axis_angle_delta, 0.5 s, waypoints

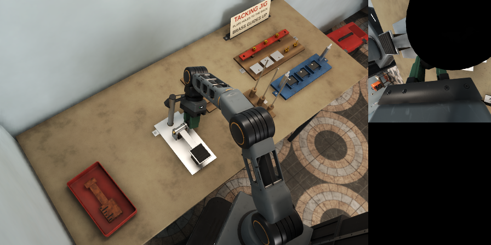R 456 -232 52, -25 51 -82, 80 -37 -48, 25. Base. Camera 295 304 1088, 16 -45 -88, -88 -47 8

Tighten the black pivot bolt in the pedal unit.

position: 0.0 0.0 -0.3; rotation: -0.43 -0.90 -0.01 14.2; gripper: 3.6
base: 0.0 0.0 0.0
